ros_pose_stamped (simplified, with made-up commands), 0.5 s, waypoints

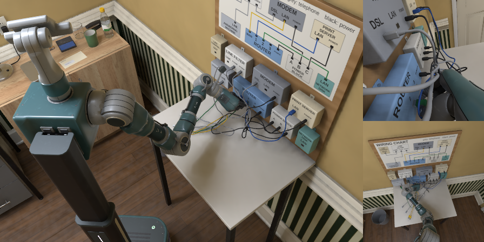R 441 -602 119, 43 -65 -63, -86 -50 -7, 0, tips 9 38 123, 16 60 126, 6 45 63, -10 43 56, -22 42 51. Base. Camera -626 -485 1248, 64 11 -76, 8 -99 -8
pose: {position: {x: 0.4407, y: -0.6022, z: 0.1193}, orientation: {x: 0.773, y: -0.464, z: 0.390, w: 0.186}}
gripper: {position: 0.0001}
thumb: {thumb_x: 0.0094, thumb_y: 0.0376, thumb_z: 0.1234}
index: {index_x: 0.0164, index_y: 0.0603, index_z: 0.1263}
middle: {middle_x: 0.0062, middle_y: 0.0451, middle_z: 0.0628}
ring: {ring_x: -0.0104, ring_y: 0.0427, ring_z: 0.0559}
little: {little_x: -0.0218, little_y: 0.0419, little_z: 0.0506}
base: {forward: 0.0000, left: 0.0000, turn_left: 0.000}

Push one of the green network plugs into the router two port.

pose: {position: {x: 0.4472, y: -0.6062, z: 0.1191}, orientation: {x: 0.773, y: -0.462, z: 0.393, w: 0.185}}
gripper: {position: 0.0000}
thumb: {thumb_x: 0.0184, thumb_y: 0.0697, thumb_z: 0.1074}
index: {index_x: 0.0225, index_y: 0.0233, index_z: 0.1063}
middle: {middle_x: 0.0062, middle_y: 0.0452, middle_z: 0.0627}
ring: {ring_x: -0.0106, ring_y: 0.0430, ring_z: 0.0558}
little: {little_x: -0.0214, little_y: 0.0419, little_z: 0.0505}
base: {forward: -0.0001, left: 0.0000, turn_left: -0.001}
